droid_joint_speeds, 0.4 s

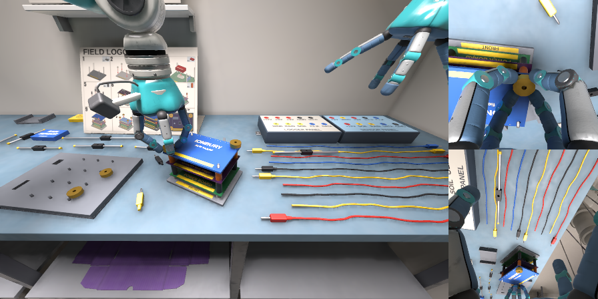R joints 75 70 -67 98 -78 85 78, 472 -300 205, -2 15 -99, -82 56 10, 116, tips 0 -65 123, 96 0 109, 0 65 123, -96 0 109. L joints 89 41 -92 103 -89 71 -166, 420 114 102, 0 1 -100, -42 91 1, 21, tips 0 18 123, 17 0 123, 0 -17 123, -18 0 123. Torso joints 504. Base. Head 0 34. Camera 165 0 266, 82 0 -57, 0 -100 0

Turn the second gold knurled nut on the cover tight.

[0.01, 0.00, 0.00, 0.00, 0.00, 0.01, 0.00, 0.08, 0.000, 0.000, 0.000, 0.000, 0.000, 0.000, 0.000, 0.000, 0.000, 0.000, 0.000, 0.000, 0.05, 0.01, -0.05, 0.02, 0.02, -0.05, 1.21, 0.77, 0.000, 0.008, 0.001, 0.011, 0.000, 0.001, 0.000, -0.008, 0.001, -0.007, 0.000, 0.001, -0.003, 0.000, 0.000, 0.000, 0.00, 0.00]
